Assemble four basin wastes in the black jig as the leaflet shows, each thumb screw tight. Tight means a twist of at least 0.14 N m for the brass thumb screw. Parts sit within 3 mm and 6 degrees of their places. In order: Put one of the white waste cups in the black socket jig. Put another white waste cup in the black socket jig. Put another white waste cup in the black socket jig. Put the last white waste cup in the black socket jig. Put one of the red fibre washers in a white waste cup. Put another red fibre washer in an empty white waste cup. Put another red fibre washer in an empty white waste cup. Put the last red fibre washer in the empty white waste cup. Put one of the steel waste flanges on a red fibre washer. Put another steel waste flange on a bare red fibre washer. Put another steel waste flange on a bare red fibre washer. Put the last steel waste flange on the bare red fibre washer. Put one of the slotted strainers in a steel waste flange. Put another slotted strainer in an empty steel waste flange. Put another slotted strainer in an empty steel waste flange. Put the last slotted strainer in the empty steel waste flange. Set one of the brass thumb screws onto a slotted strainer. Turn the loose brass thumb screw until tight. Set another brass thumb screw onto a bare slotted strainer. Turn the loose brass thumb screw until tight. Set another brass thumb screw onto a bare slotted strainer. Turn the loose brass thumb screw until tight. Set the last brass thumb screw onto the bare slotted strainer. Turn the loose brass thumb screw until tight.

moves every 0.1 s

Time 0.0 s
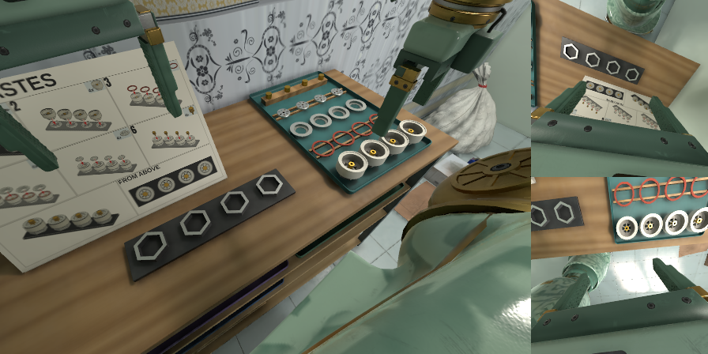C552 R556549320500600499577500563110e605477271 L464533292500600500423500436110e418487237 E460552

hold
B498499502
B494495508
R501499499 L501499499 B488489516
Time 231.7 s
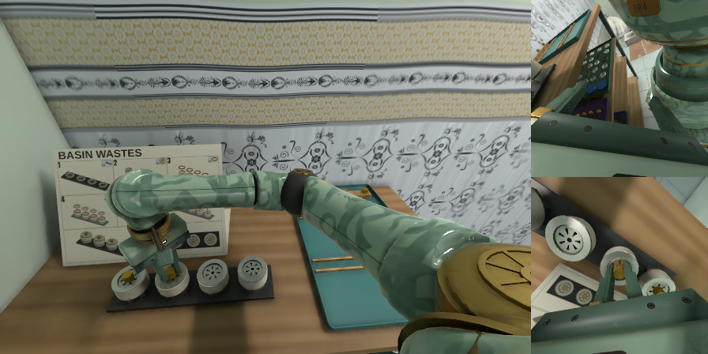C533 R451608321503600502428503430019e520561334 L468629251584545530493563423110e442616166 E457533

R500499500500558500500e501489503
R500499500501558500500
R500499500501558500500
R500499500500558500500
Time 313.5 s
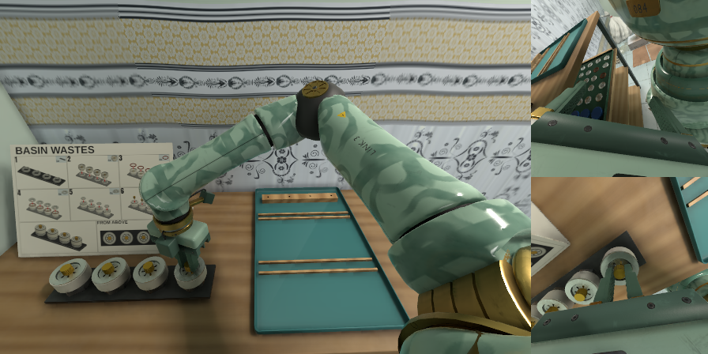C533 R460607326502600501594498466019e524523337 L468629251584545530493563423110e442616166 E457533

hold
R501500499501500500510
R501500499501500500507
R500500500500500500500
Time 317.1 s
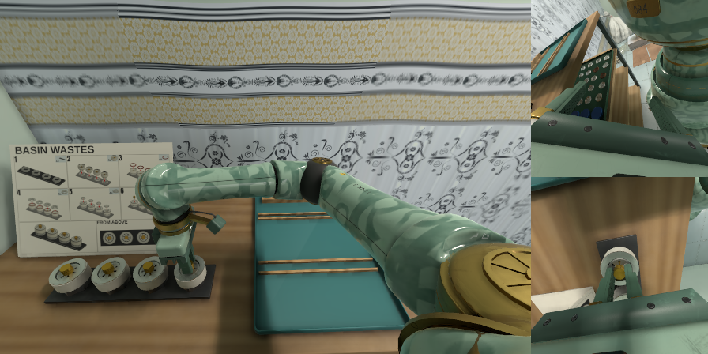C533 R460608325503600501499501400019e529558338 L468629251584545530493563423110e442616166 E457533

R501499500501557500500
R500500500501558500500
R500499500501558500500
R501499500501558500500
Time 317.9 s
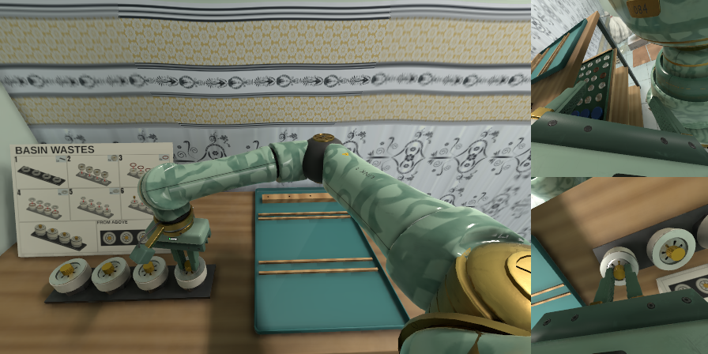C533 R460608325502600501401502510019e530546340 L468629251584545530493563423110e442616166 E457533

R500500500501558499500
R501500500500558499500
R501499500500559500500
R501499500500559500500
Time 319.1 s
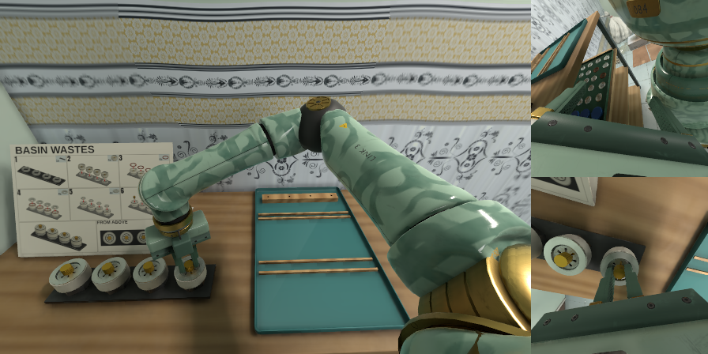C533 R460608326502600501589498545019e526529338 L468629251584545530493563423110e442616166 E457533

R501499500500514500500
R501499500501509500500
hold
hold
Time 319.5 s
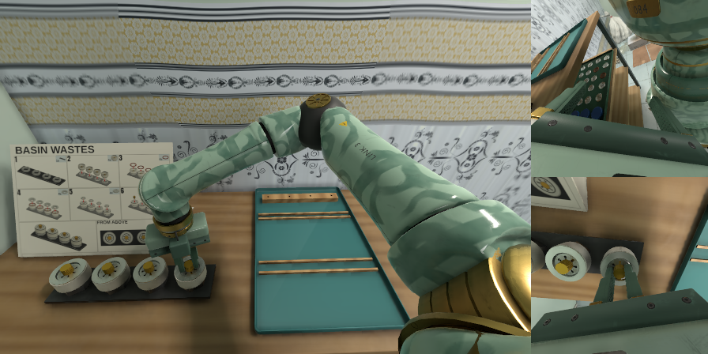C533 R460608326502600502594498535019e526528338 L468629251584545530493563423110e442616166 E457533

R501499500500500500510
hold
R501498500
R500490499
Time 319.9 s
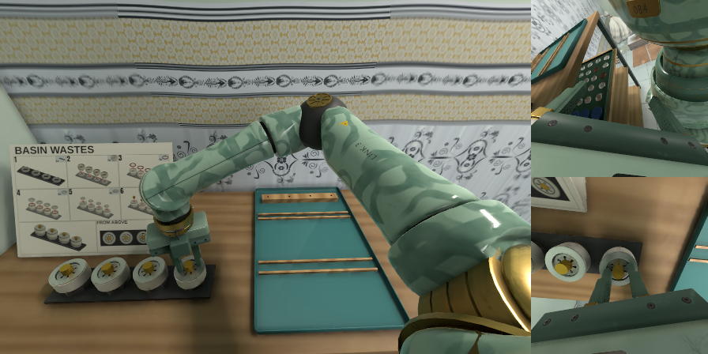C533 R460607326502600502594498535029e526528338 L468629251584545530493563423110e442616166 E457533

R500479499
R500468495
R500460491
R501458487
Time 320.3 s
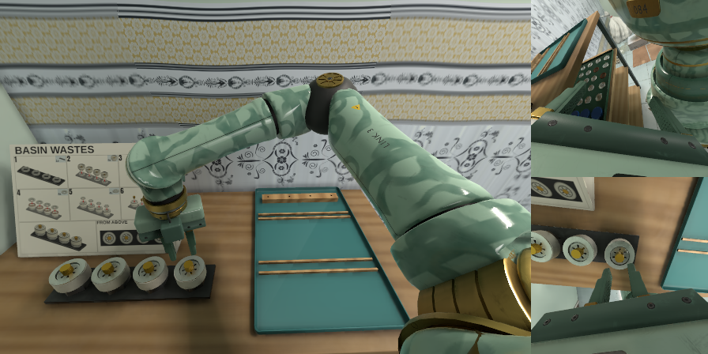C533 R460595324501600502594498535029e528520337 L468629251584545530493563423110e442616166 E457533

R501461485
R501469486
R500478490
R500489495
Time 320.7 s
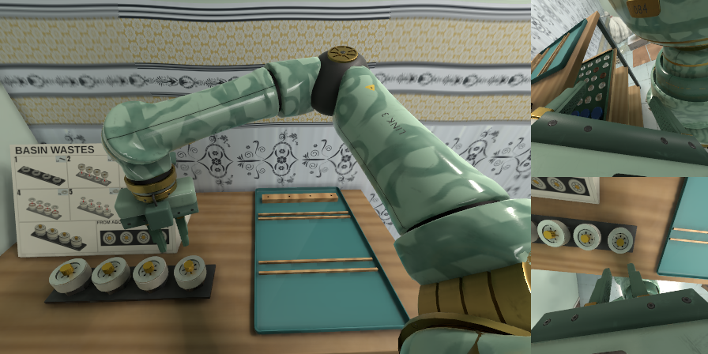C533 R460580318501600502594498535029e528512334 L468629251584545530493563423110e442616166 E457533

hold
hold
hold
hold
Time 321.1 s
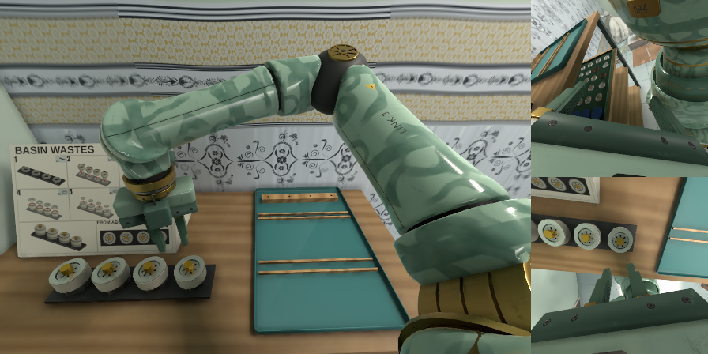C533 R460580318502600502594498534029e528511334 L468629251584545530493563423110e442616166 E457533

hold
hold
hold
hold
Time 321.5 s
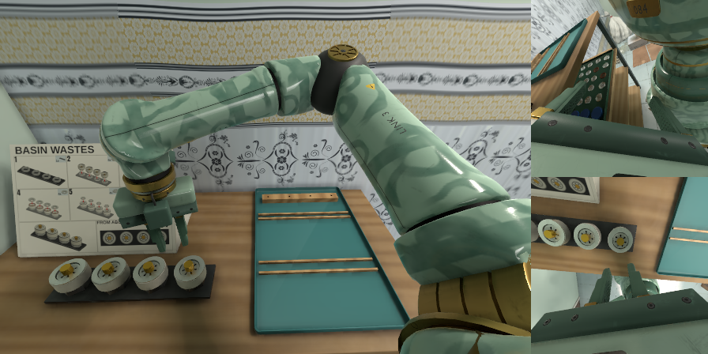C533 R460580318502600502594498534029e528511334 L468629251584545530493563423110e442616166 E457533

done
